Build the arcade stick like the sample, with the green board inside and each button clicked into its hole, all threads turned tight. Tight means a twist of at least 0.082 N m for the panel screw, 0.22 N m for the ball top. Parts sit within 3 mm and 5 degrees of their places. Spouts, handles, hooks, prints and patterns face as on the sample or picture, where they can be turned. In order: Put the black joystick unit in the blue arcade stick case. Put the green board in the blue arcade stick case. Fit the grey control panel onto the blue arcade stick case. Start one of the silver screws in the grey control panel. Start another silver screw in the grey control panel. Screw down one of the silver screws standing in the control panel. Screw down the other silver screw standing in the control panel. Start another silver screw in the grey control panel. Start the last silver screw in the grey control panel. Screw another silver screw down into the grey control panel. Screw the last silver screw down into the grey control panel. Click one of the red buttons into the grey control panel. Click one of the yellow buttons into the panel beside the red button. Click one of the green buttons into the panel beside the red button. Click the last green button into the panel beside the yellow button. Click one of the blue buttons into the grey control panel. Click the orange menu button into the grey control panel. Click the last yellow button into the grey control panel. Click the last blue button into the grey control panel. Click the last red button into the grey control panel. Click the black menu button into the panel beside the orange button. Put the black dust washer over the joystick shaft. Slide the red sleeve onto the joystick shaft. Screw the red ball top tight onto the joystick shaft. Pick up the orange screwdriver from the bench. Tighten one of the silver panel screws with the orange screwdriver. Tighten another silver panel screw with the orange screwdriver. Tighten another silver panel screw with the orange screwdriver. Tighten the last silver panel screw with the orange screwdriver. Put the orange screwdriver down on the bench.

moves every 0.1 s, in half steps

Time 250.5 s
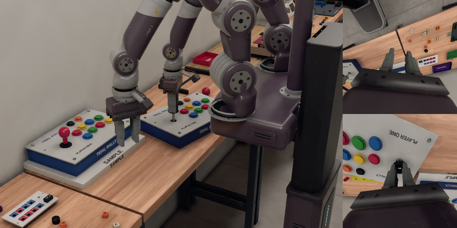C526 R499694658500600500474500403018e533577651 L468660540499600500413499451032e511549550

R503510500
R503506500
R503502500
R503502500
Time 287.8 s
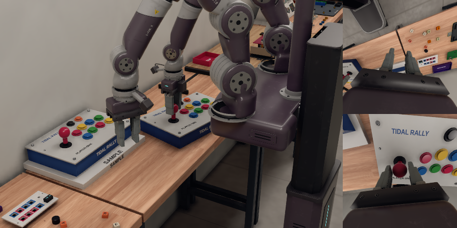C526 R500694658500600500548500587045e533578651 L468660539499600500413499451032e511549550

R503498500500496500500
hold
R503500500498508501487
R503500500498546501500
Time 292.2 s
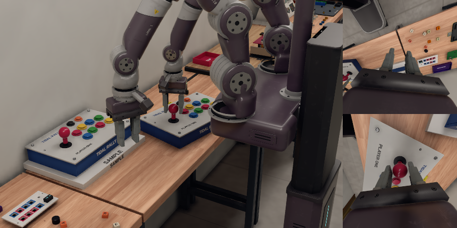C526 R500695658500600501400500507045e534579651 L468660539499600500413499451032e511549550

R503498500499388498500
R503498500499388498500
R503498500500390500500
R503498500500390500500
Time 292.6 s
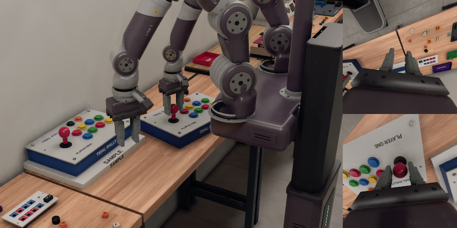C526 R500695658500600501426501432045e534579651 L468660539499600500413499451032e511549550

R503498500500388500500
R503498500500388500500
R503498500500388500500
R503498500500388500500
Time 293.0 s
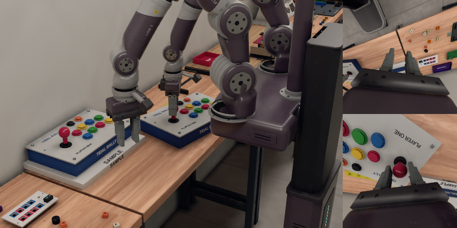C526 R500695658500600501499501400045e533578651 L468660539499600500413499451032e511549550

R503498500500390500500
R503498500500390500500
R503498500500388500500
R503498500500388500500
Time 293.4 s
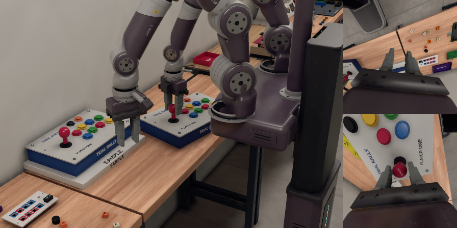C526 R500694658500600501572501431045e533578651 L468660539499600500413499451032e511549550

R503498500500388500500
R503498500500388500500
R501498502500388500500
R501498502500390500500
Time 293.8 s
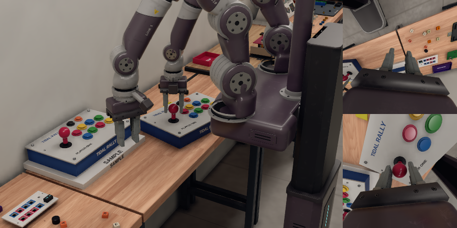C526 R500694658500600500600500506045e533578651 L468660539499600500413499451032e511549550

R503498500500390500500
R504498499500388500500
R503498500500388500500
R503498500500396500500
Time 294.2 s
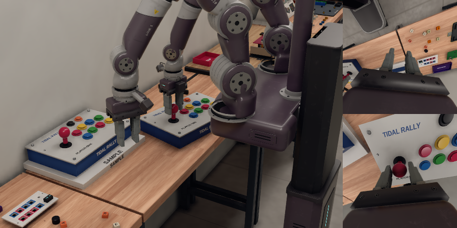C526 R500694658500600500565500576045e533578651 L468660539499600500413499451032e511549550

R503500500498434501500
hold
R503498500500496500500
hold
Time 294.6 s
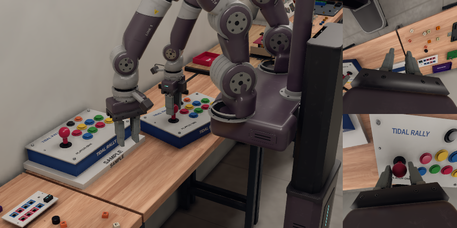C526 R500694658500600500548500588045e533578651 L468660540499600500413499451032e511549550

hold
R503500500501546502486
R503500500501592502500
R503500500500612500500
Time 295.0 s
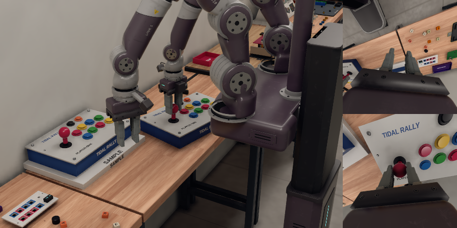C526 R500694658499600501580500560035e533577651 L468661539499600500413499451032e511549550

R503500500498612501500
R503500500498612501495
R503500500500612500500
R503500500500612500500
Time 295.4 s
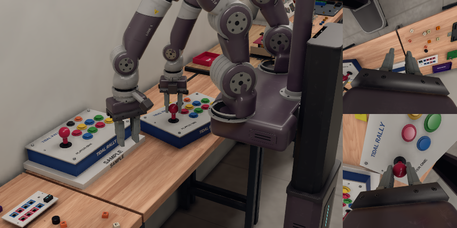C526 R500694658500600500599500483035e533578651 L468661539499600500413499451032e511549550

R503500500500610500500
R503500500501610502500
R503502500501612502500
R503502500501612502500
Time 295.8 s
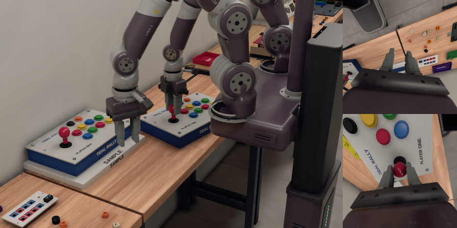C526 R500694658500600500555500417035e533578651 L468660539499600500413499451032e511549550

R503502500500612500500
R503502500500612500500
R503502500500612500500
R503502500500612500500
